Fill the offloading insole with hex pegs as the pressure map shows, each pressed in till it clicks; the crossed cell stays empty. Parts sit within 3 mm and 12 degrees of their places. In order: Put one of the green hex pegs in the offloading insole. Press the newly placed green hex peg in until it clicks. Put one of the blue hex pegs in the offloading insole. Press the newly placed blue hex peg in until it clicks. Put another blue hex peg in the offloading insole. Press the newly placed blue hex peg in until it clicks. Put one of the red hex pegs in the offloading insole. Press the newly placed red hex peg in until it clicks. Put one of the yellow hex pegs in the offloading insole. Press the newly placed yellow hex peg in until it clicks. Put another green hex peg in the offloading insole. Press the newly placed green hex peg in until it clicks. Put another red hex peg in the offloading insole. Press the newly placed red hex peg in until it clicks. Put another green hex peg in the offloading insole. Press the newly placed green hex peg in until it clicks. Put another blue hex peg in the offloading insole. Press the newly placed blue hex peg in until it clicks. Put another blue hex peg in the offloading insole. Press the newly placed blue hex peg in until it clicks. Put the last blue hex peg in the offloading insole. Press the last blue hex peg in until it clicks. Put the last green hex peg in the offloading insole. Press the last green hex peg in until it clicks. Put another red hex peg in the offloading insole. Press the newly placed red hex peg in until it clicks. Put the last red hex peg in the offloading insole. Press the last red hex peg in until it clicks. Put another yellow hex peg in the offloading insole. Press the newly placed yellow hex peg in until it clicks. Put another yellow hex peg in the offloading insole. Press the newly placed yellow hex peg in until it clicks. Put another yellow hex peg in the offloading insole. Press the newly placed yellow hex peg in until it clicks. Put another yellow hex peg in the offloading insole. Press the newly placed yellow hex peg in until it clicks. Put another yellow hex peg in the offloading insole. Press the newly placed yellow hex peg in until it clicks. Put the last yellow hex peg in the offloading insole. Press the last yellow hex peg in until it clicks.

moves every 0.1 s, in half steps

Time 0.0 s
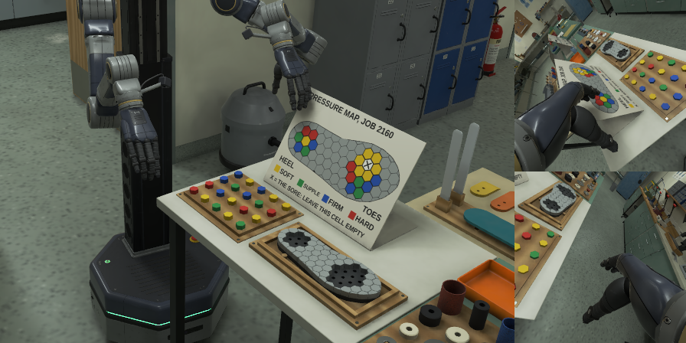C530 R442711618500600500549500413096t515488623i521606624m504606625r487607622l472604602e401712689 L529694691500600500452500588096t515512623i521394624m504394625r487393622l472396602e549683773

R498498501 L498498501
L498482501
L499456503
L499434503e520450474
L498418501e532414482
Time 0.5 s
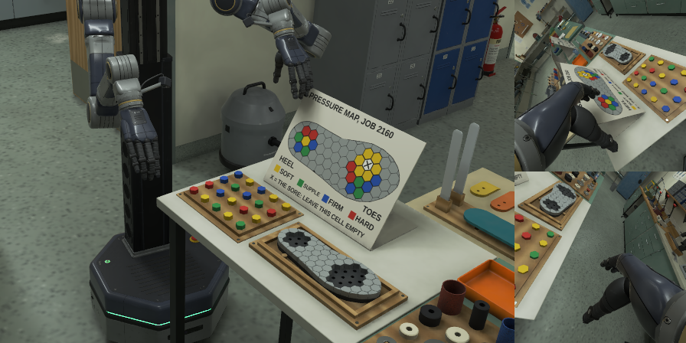C530 R442711617500600500549500413096t515488623i521606624m504606625r487607622l472604602e401711689 L529683691500600500452500588096t515512623i521394624m504394625r487393622l472396602e552677770

L496426502e529408492
L497452503e517438499
L499476503e506470500
Le502490499
L498498501
